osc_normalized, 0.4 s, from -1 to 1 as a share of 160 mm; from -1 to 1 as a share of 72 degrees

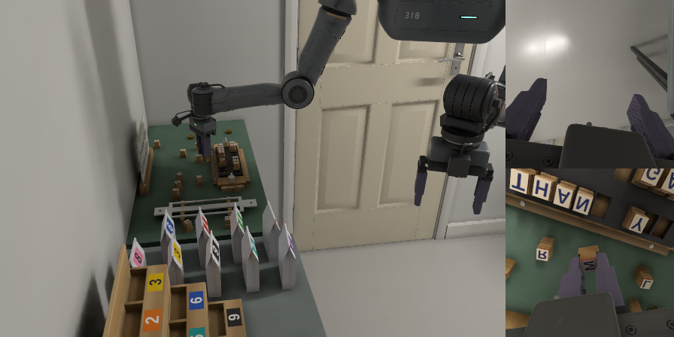R 92 -688 73, 0 0 -100, 58 81 0, 17. L 565 29 291, 0 0 -100, 0 -100 0, 94. Base. Camera 1365 -96 773, -83 -27 -48, -30 95 -2

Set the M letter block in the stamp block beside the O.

[-0.260, 0.208, 0.174, 0.000, -0.002, 0.386, 0.81, 0.000, 0.000, 0.000, 0.000, 0.000, 0.000, -1.00, 0.000, 0.000, 0.000]
